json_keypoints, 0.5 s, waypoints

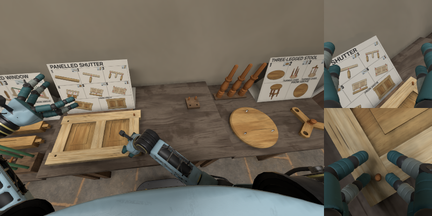R 334 132 57, 25 46 -85, 86 -50 -2, 24, tips 19 -20 131, 19 20 131, -19 19 131, -19 -19 131. L 436 317 361, 80 -60 -7, -60 -76 -25, 112, tips 19 66 131, 19 -66 131, -19 -66 131, -19 66 131. Base. Camera 123 -5 677, 56 -6 -83, -10 -100 0
{"right": {"points": [303.3, 76.7, 158.6, 314.8, 143.3, 57.1, 352.8, 121.3, 56.4], "thumb": [18.6, -20.2, 130.6], "index": [18.6, 20.0, 130.7], "middle": [-18.6, 18.9, 130.9], "ring": [-18.6, -19.2, 130.7]}, "left": {"points": [340.7, 389.4, 369.2, 396.9, 267.2, 344.1, 475.6, 367.4, 377.4], "thumb": [18.6, 66.1, 131.0], "index": [18.6, -66.1, 131.0], "middle": [-18.6, -66.1, 131.0], "ring": [-18.6, 66.2, 131.0]}, "base": [0.0, 0.0, 0.000]}

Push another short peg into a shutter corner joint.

{"right": {"points": [322.6, 49.1, 214.3, 336.8, 115.6, 112.7, 375.2, 90.3, 112.0], "thumb": [18.6, -20.8, 130.5], "index": [18.6, 21.0, 130.6], "middle": [-18.6, 20.1, 130.6], "ring": [-18.6, -20.4, 130.3]}, "left": {"points": [340.7, 389.4, 369.2, 396.9, 267.2, 344.0, 475.6, 367.4, 377.4]}, "base": [0.0, -0.1, 0.000]}
